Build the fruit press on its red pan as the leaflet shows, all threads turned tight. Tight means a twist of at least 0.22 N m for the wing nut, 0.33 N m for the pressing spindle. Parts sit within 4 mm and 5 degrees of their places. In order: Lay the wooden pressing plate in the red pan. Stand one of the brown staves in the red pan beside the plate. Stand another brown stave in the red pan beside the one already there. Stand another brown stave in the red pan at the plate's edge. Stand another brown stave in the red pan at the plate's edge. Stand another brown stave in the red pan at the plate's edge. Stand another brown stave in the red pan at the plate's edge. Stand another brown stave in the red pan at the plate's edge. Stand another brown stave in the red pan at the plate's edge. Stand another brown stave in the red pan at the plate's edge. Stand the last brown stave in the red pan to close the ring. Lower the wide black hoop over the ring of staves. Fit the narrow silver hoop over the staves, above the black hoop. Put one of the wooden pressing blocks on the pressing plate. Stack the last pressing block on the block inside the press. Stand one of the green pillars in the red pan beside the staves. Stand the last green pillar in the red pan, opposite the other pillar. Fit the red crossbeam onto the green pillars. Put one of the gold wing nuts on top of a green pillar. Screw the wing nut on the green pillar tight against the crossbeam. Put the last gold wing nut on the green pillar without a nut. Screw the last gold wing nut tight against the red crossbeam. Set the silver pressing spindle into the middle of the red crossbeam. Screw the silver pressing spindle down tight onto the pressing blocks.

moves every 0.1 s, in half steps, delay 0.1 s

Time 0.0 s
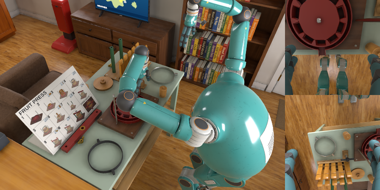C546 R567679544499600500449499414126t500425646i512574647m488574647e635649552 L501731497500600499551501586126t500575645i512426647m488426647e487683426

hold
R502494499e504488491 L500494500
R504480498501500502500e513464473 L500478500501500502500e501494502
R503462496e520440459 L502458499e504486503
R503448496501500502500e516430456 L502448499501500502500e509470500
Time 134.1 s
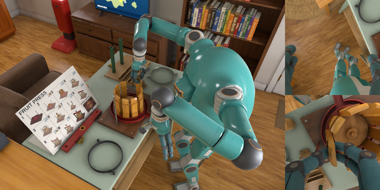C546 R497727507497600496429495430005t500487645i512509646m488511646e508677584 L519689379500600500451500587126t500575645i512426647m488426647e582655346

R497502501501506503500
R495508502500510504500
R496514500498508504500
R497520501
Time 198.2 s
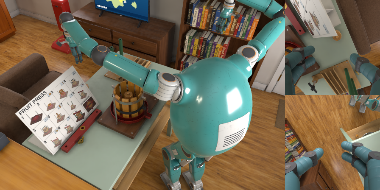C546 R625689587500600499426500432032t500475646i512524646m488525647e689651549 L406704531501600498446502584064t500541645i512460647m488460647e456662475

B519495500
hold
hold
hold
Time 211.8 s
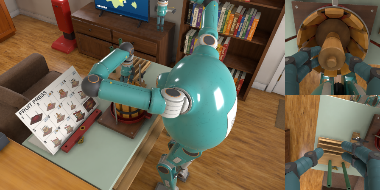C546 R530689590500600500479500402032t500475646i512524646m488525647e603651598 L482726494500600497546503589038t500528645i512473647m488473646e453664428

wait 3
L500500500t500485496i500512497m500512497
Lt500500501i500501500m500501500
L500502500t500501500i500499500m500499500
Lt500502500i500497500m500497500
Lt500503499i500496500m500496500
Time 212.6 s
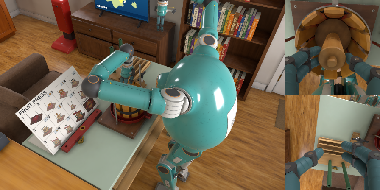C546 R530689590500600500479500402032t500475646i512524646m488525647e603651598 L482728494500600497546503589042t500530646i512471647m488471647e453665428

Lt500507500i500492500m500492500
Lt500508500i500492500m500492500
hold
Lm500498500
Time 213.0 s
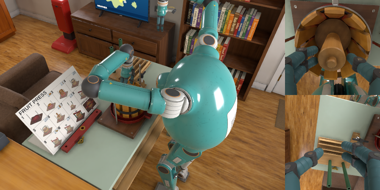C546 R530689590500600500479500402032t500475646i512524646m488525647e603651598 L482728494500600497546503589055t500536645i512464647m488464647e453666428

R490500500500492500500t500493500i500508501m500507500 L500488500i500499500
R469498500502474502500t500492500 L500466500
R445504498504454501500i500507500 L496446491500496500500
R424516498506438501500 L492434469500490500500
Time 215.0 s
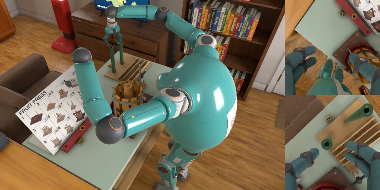C546 R452718587494598517588498547048t500467646i512532647m488531647e531665580 L447689429500600500478500598060t500539645i512462647m488462647e478654366

R498502500502496502500 L502500502500500500500
hold
hold
R496512499t500505500i500495500m500494500
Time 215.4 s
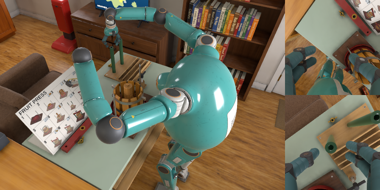C546 R450719588493598518585497553048t500467646i512532647m488531647e530666580 L447689430500600500478500598060t500539645i512462647m488462647e478653366

R491524498
R493534497t500505500i500495500m500494500
R498536498t500506500i500495500m500494500
R500534500t500506500i500495500m500494500
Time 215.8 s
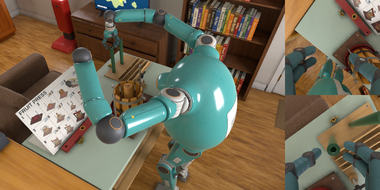C546 R449724587493598518585497553038t500471646i512528647m488526647e529668579 L447689430500600500478500598060t500539645i512462647m488462647e478654366

R500530500t500506500i500495500m500494500
R500518500t500506500i500495500m500494500
R500506500t500506500i500495500m500494500
Rt500506500i500495500m500494500
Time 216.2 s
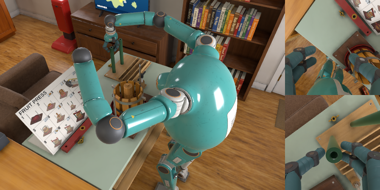C546 R449730587493598518585497553025t500479646i512522647m488519647e529671580 L447689430500600500478500598060t500539645i512462647m488462647e478654366

Rt500506500i500495500m500494500
Rt500501500i500498500m500499500
Rt500511495i500492497m500491496
Rt500521489i500484493m500483492
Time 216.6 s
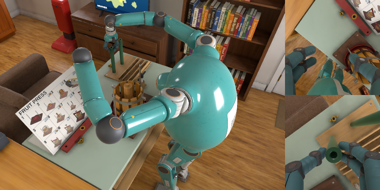C546 R449730587492598518585497553018t500482646i512519647m488516648e529671580 L447689430500600500478500598060t500539645i512462647m488462647e478653366

Rt500528484i500478490m500477489
R500494500t500527485i500479491
R500474500t500526486
R500450500t500521490i500483493m500482492
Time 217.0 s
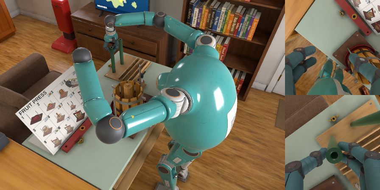C546 R449730587493598518585496553013t500485645i512517646m488514646e529671580 L447689430500600500478500598060t500539645i512462647m488462647e478654366

R500438498
R501434494500498500500t500524488i500481492m500480491
R504430469497482496500t500526486i500479491m500478489
R509428439497464494500
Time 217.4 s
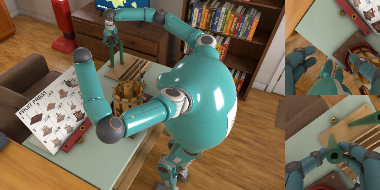C546 R449718587492598518584497554014t500485645i512517646m488514647e529665578 L447689430500600500478500598060t500539645i512462647m488462647e478653366

R514436410497452494500
R516442393497448494500m500478490
R515446387495446495500
R515448387495446495500
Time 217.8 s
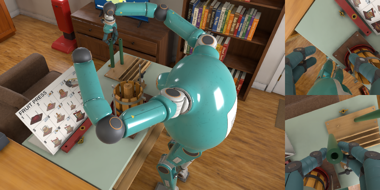C546 R452704569491599513562495578013t500485645i512517646m488514646e530658577 L447689430500600500478500598060t500539645i512462647m488462647e478654366

R515448387495446495500e491466471
R516446389495448497500
R518446389496446499500
R517446387496446499500
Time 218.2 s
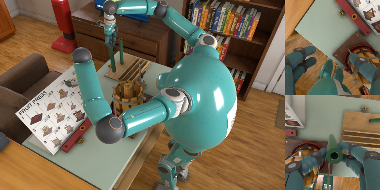C546 R455694547491599507531496595013t500485645i512517646m488514646e528651571 L447689430500600500478500598060t500539645i512462647m488462647e478654366

R515448387496446499500
R516448389496446501500
R516446389496446503500
R516446389496448503500
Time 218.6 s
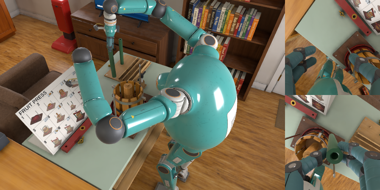C546 R459682519490599500485499599013t500485645i512517646m488514646e524646561 L447689430500600500478500598060t500539645i512462647m488462647e478654366

R516448389496448503500
R517446387497446505500
R516446389497446505500
R516448389497448507500
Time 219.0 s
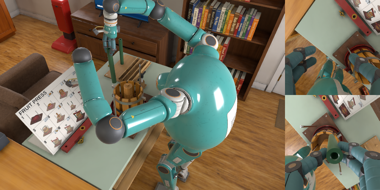C546 R462670494489599493447500585013t500485645i512517646m488514646e520640546 L447689430500600500478500598060t500539645i512462647m488462647e478654366

R516450389497448507500
R516454393497450507500
R511478420497460507500
R507502452497472507500
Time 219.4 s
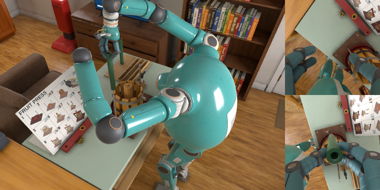C546 R466659470489599487418498558013t500485645i512517646m488514646e519635526 L447689430500600500478500598060t500539645i512462647m488462647e478654366

R501508484
hold
R500498500
R502498498500500500500
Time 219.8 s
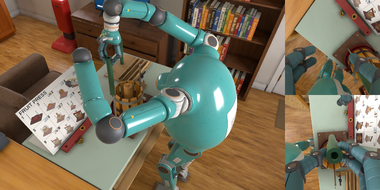C546 R467660464488598485412497547013t500485645i512517646m488514646e519636523 L447689430500600500478500598060t500539645i512462647m488462647e478654366

hold
R500504502504500499500
R501506504508500499500
R500504502
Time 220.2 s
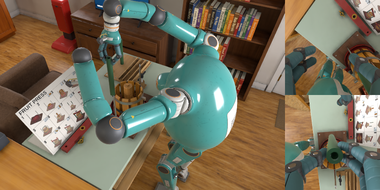C546 R467661464488598486412496547013t500485645i512517646m488514646e519636523 L447689430500600500478500598060t500539645i512462647m488462647e478654366

hold
hold
hold
hold
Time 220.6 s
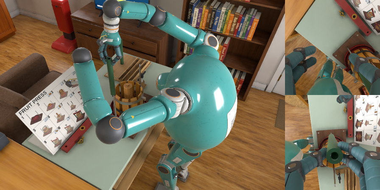C546 R467661464489599488412496547013t500485645i512517646m488514646e519636522 L447689430500600500478500598060t500539645i512462647m488462647e478654366

hold
R502502502502500500500
R502506502
R500510502502500502500
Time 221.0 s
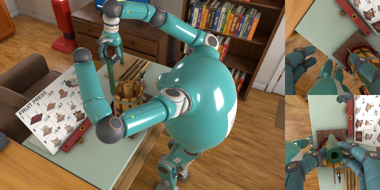C546 R467661464489599489412496547013t500485645i512517646m488514646e519636522 L447689430500600500478500598060t500539645i512462647m488462647e478654366

R500510502
R500510500500500500500
R500510500
R502510500
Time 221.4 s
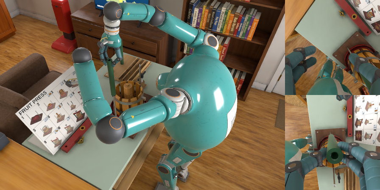C546 R467664464488599490412495547013t500485645i512517646m488514646e518637523 L447689430500600500478500598060t500539645i512462647m488462647e478654366

R500506500
R500502500
hold
hold
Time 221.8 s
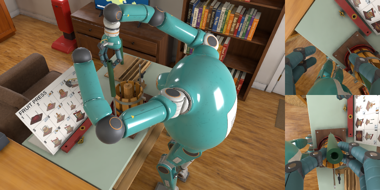C546 R467666464489599489412495547013t500485645i512517646m488514646e517637524 L447689430500600500478500598060t500539645i512462647m488462647e478654366

R500526500
R500556500t500525487m500477489
R500574502
R500580502
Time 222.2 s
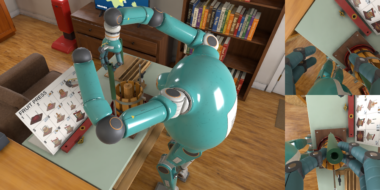C546 R467672464489599489412495547013t500485645i512517646m488514646e516641527 L447689430500600500478500598060t500539645i512462647m488462647e478654366

R500584500
R500586500
R500586500
R500584500
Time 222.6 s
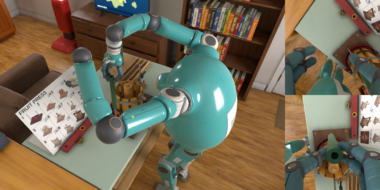C546 R467690464489599489412495547013t500485645i512517646m488514646e512650533 L447689430500600500478500598060t500539645i512462647m488462647e478654366

R498586502
R498586502
R498586502
R499582504
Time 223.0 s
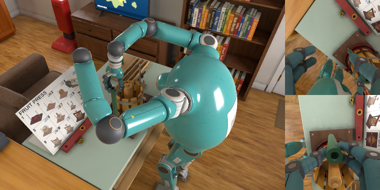C546 R467709464489599489411495546013t500485645i512517646m488514646e510660536 L447689430500600500478500598060t500539645i512462647m488462647e478654366

R499564504
R499546504502502500500
R499532504
R499522504
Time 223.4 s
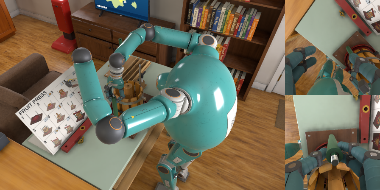C546 R467723464489599489412495546013t500485645i512517646m488514646e508668538 L447689430500600500478500598060t500539645i512462647m488462647e478654366

R499512504
hold
R499502504500500500500
hold
R499504504t500519491i500484494m500483493
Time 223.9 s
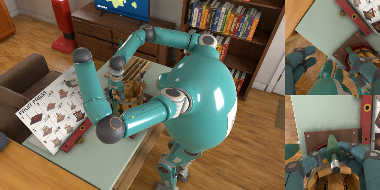C546 R467726464488599489412495547013t500485645i512517646m488514646e508669538 L447689430500600500478500598060t500539645i512462647m488462647e478654366

Rt500507497i500494498m500494498
R499506504t500499500i500501500m500501500
Rt500498500i500502500m500502500
Rt500498500i500503500m500503500
Rt500497500i500503500m500504500
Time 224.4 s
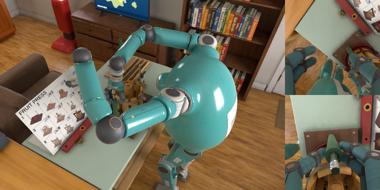C546 R467727464489599489412495547018t500482645i512520646m488515646e508669538 L447689430500600500478500598060t500539645i512462647m488462647e478654366

Rt500491500i500510500m500511500
Rt500491500i500507500
Ri500504500
R500498500m500504500
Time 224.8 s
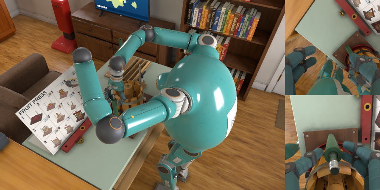C546 R467727464489599490412495547035t500473645i512527646m488525646e508669538 L447689430500600500478500598060t500539645i512462647m488462647e478654366

R500480500t500494500i500505500m500506500
R500456500
R500446520500506500500m500504500
R501450547500512502500
